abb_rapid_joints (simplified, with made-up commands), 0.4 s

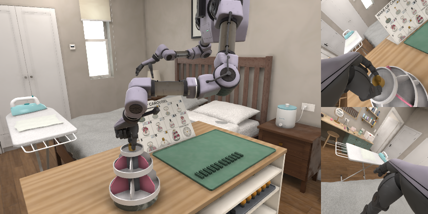R joints -23 54 126 19 -51 44, 439 -412 404, 19 1 -98, 98 -7 19, 96, tips 15 -12 123, 26 105 124, 5 106 125, -16 106 122, -40 102 103. L joints 5 34 86 66 -74 -64, 447 404 236, 0 2 -100, -53 85 1, 12, tips 15 -28 124, 22 -65 126, 5 -45 63, -12 -42 56, -28 -40 51. Torso joints 737. Base. Camera 318 1201 603, 1 -96 -26, -100 0 -4
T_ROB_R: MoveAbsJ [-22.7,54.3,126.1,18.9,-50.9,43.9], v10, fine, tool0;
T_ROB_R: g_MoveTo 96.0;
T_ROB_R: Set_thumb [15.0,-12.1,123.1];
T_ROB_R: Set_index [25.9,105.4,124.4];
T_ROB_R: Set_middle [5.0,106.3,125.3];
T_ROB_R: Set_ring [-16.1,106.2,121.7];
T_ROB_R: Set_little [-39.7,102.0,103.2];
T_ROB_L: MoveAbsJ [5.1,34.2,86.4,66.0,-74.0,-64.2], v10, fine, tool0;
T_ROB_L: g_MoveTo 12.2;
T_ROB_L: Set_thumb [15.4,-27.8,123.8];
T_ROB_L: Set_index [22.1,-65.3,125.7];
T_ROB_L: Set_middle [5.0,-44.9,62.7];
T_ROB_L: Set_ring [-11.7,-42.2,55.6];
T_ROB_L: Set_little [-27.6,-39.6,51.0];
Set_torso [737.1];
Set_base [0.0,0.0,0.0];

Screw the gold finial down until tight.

T_ROB_R: MoveAbsJ [-22.7,54.4,126.1,19.0,-50.8,44.0], v10, fine, tool0;
T_ROB_R: Set_thumb [15.0,-12.0,123.1];
T_ROB_L: MoveAbsJ [13.6,32.0,76.6,68.3,-88.5,-84.6], v100, fine, tool0;
T_ROB_L: g_MoveTo 0.0;
T_ROB_L: Set_thumb [15.9,-34.1,122.9];
T_ROB_L: Set_index [21.6,-57.5,123.7];
T_ROB_L: Set_middle [5.0,-44.9,62.6];
T_ROB_L: Set_ring [-11.5,-41.8,56.1];
T_ROB_L: Set_little [-27.4,-39.7,50.9];
